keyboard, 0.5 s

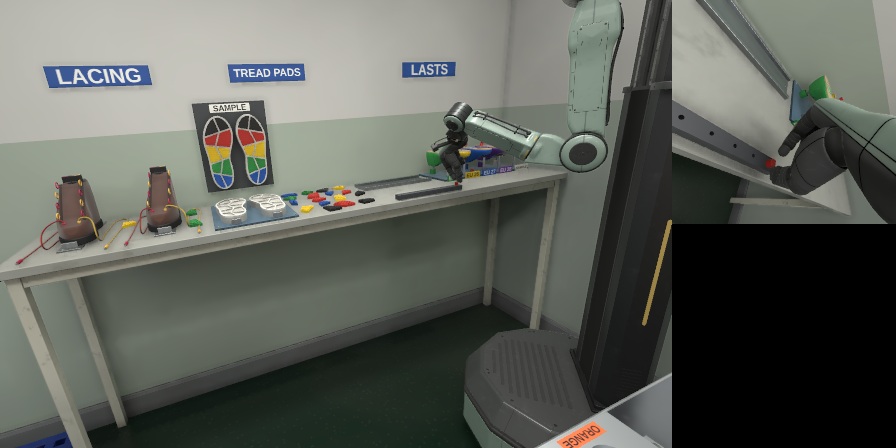R 429 241 1225, 37 93 9, -12 -5 99, 8, tips 19 37 149, 21 76 150, 8 53 90, -13 48 79. Base. Camera 1111, -2 31 95, 100 7 0

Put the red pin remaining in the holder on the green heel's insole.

> a1 f13 x8 thumb 0 7 0 index 2 -7 0
